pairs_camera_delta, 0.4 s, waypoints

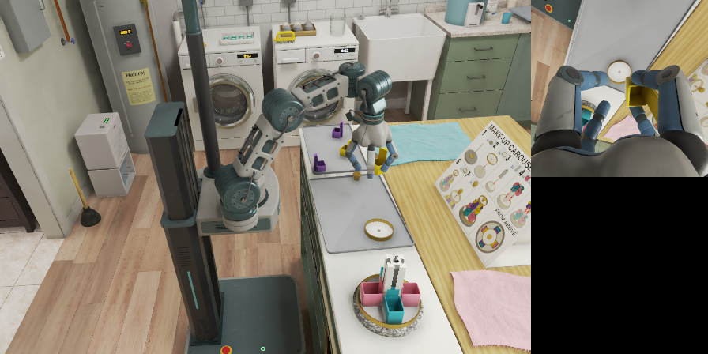R 320 -32 1249, 12 80 59, 97 4 -25, 55, tips 0 -36 157, 38 0 158, 0 38 158, -36 0 158. Base. Camera 961, -5 -81 -59

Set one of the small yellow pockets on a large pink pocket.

position x=-30 y=+83 z=-112 rotation rx=+2.6 ry=+20.3 rz=+13.3 grip=-15 thumb thumb_x=+0 thumb_y=-1 thumb_z=+0 index index_x=-17 index_y=+0 index_z=-5 middle middle_x=+0 middle_y=-17 middle_z=-5 ring ring_x=-1 ring_y=+0 ring_z=+0
